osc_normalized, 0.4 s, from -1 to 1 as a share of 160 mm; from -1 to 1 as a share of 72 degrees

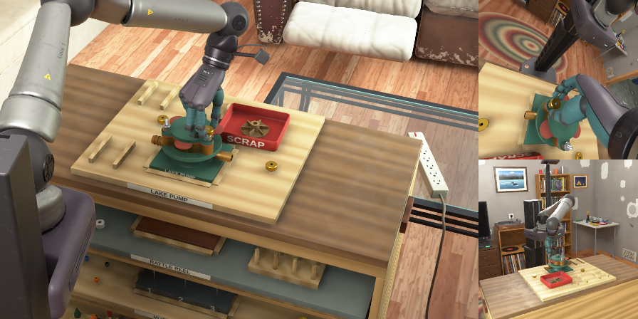R 470 -272 134, 7 -5 -100, -85 53 -8, 27, tips 15 26 124, 25 67 125, 7 70 125, -10 43 56, -22 41 51. Camera -941 -430 1107, 80 5 -60, 9 -100 3

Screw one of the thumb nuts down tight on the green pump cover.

[0.000, -0.010, -0.005, -0.002, -0.006, 0.401, 0.40, 0.000, 0.000, 0.000, -0.002, 0.011, 0.000, 0.000, 0.000, 0.000, 0.001, -0.011, 0.038, -0.002, -0.004, 0.026]
